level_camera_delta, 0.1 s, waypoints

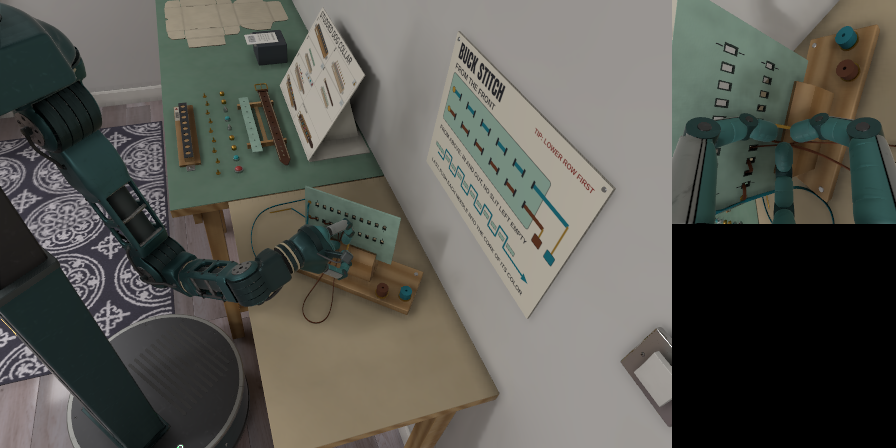R 52 756 625, 62 56 55, -45 83 -35, 15, tips 0 -16 137, 14 8 136, -13 8 137. Base. Camera 889, 3 74 67, 100 -4 0

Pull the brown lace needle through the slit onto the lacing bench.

R498500501502507505501t500501500i499500500m500500500
